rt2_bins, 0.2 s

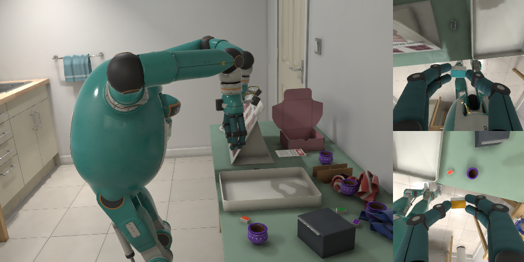R 338 -403 301, 0 0 -100, 21 -98 0, 25, tips 0 -22 145, 12 20 146, -12 20 146. L 423 16 252, -15 7 -99, -26 -97 -3, 26, tips 0 22 145, 12 -21 146, -12 -21 146. Base. Camera 178 -1395 660, 5 95 -30, 99 -8 -7

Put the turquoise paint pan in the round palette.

0 128 128 128 128 128 128 235 128 128 128 128 128 128 128 128 128 128 128 128 128 128 128 234 128 128 128 128 128 128 128 128 128 130 136 129
